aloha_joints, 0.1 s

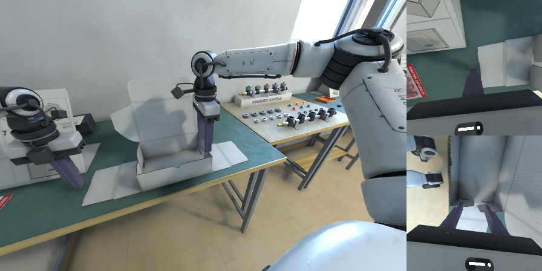R joints 129 43 -123 92 -63 85 -37, 488 -264 88, 2 -1 -100, 97 -24 2, 65. L joints 114 15 -125 61 -56 79 24, 581 143 31, 1 0 -100, -21 -98 0, 0. Torso joints 195. Base. Head -32 33. Camera 143 -46 385, 71 -44 -55, -53 -85 0
[1.993, 0.254, -2.175, 1.068, -0.970, 1.379, 0.421, 0.00, 2.249, 0.749, -2.149, 1.600, -1.107, 1.481, -0.643, 0.51, 0.195, 0.000, 0.000, 0.000, -0.554, 0.581]

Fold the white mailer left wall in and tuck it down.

[1.977, 0.242, -2.176, 1.049, -0.972, 1.378, 0.417, 0.01, 2.220, 0.749, -2.159, 1.592, -1.108, 1.466, -0.657, 0.52, 0.194, 0.000, 0.000, 0.000, -0.554, 0.581]
